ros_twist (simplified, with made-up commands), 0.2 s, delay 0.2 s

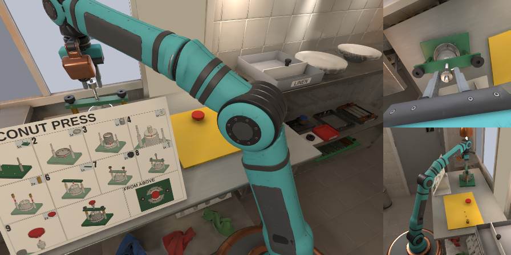R 684 467 217, 0 0 -100, -11 -99 0, 34. Base. Camera 4 398 533, 70 -30 -64, -39 -92 1

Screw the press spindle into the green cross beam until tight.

twist: {linear: {x: -0.004, y: -0.001, z: -0.004}, angular: {x: 0.03, y: 0.00, z: -0.97}}
gripper: {position: 0.018}
cmd_vel: {linear: {x: 0.000, y: 0.000}, angular: {z: 0.00}}
